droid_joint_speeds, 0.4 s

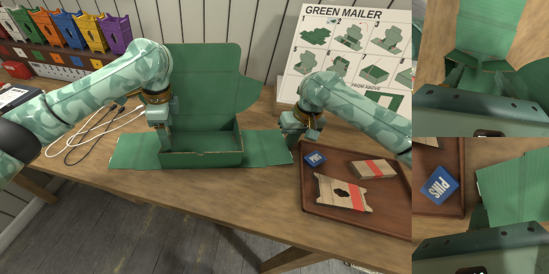R joints 68 43 -60 91 108 -119 80, 528 -272 14, 0 0 -100, -2 100 0, 0. L joints 80 24 -66 92 121 -133 21, 518 113 86, 1 0 -100, 100 1 1, 69. Torso joints 294. Base. Head 0 49. Camera 159 -1 467, 66 0 -75, 0 -100 0

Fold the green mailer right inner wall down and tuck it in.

[-0.10, 0.14, 0.33, -0.01, 0.38, 0.31, -0.36, 1.00, 0.00, 0.00, 0.00, 0.00, 0.00, 0.00, 0.00, 0.37, 0.000, 0.000, 0.000, -0.002, 0.00, 0.00]
